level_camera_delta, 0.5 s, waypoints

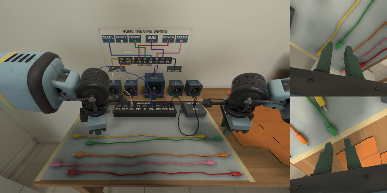R 322 354 259, 23 97 12, 22 -17 96, 23. L -179 335 246, -26 96 11, 33 20 -92, 23. Base. Head 0 37. Camera 429, 0 60 80, 100 0 0

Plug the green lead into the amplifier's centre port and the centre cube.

R497527499483482469500 L452541490477521529500
